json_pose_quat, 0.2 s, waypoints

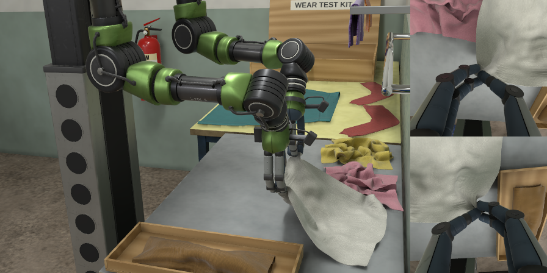R 439 -197 927, 5 -1 -100, 0 -100 0, 0, tips 0 -5 141, 12 6 144, -12 6 144. L 442 7 932, 5 0 -100, -1 -100 0, 0, tips 0 7 145, 12 -6 147, -12 3 145. Base. Camera 628 -1185 1405, -32 89 -34, 95 32 -5
{"right": {"position": [0.439, -0.197, 0.927], "rotation": [0.002, 1.000, -0.002, 0.023], "gripper": 0.000, "thumb": [0.000, -0.005, 0.141], "index": [0.012, 0.006, 0.144], "middle": [-0.012, 0.006, 0.144]}, "left": {"position": [0.442, 0.007, 0.932], "rotation": [0.002, -1.000, 0.003, -0.024], "gripper": 0.000, "thumb": [0.000, 0.007, 0.145], "index": [0.012, -0.006, 0.147], "middle": [-0.012, 0.003, 0.145]}, "base": [0.000, 0.000, 0.000]}

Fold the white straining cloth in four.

{"right": {"position": [0.439, -0.197, 0.930], "thumb": [0.000, 0.007, 0.135], "index": [0.012, -0.005, 0.139], "middle": [-0.012, -0.005, 0.139]}, "left": {"position": [0.441, 0.007, 0.932], "thumb": [0.000, -0.014, 0.133], "index": [0.012, 0.012, 0.138], "middle": [-0.012, 0.017, 0.137]}}
